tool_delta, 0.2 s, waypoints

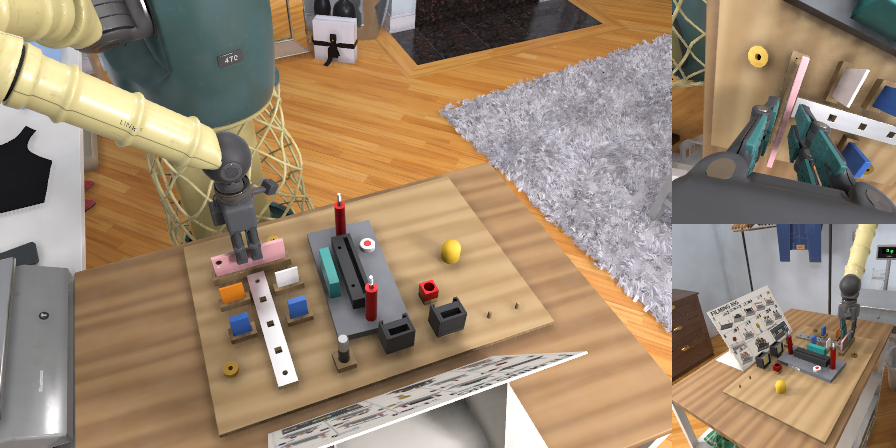R -212 807 704, -1 100 0, 32 0 -95, 24. Base. Camera 894, -3 73 69, 100 4 0

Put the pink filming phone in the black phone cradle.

R501500510 B500500500
